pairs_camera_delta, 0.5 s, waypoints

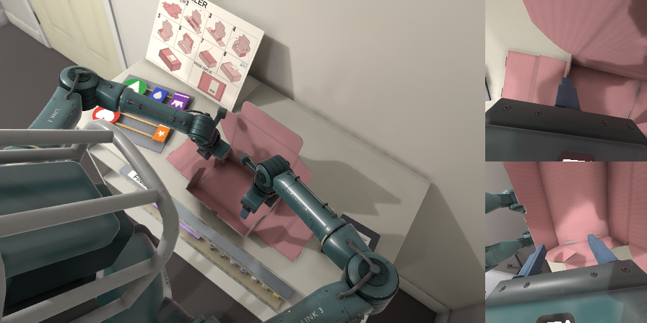R 32 117 956, -18 46 87, 62 -64 46, 80. L -74 -24 1056, 14 27 95, 78 57 -27, 0. Base. Camera 968, 9 -52 -85

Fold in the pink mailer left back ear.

R: position x=+18 y=+44 z=-2 rotation rx=-4.1 ry=+4.1 rz=-3.0 | L: position x=+0 y=+2 z=+6 rotation rx=-0.1 ry=-0.4 rz=+0.0 grip=+1 | base forward=+0 left=+0 turn_left=+0.0
